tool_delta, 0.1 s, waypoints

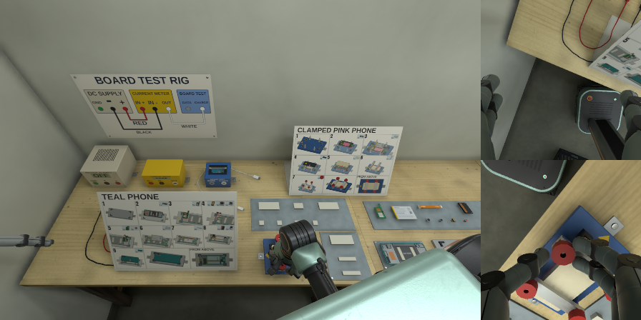R 140 775 218, 0 100 0, -69 0 72, 25, tips 0 -21 146, 12 21 147, -12 20 146. L -524 524 173, -6 98 16, 94 0 34, 126, tips 0 75 145, 12 -74 147, -12 -74 147. Base. Head -20 49. Camera 833, 0 76 65, 100 0 0

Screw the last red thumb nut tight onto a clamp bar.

R500500500501500392499t500500500i500500500m500500500 L500500500500499500500 B500500500 E501500
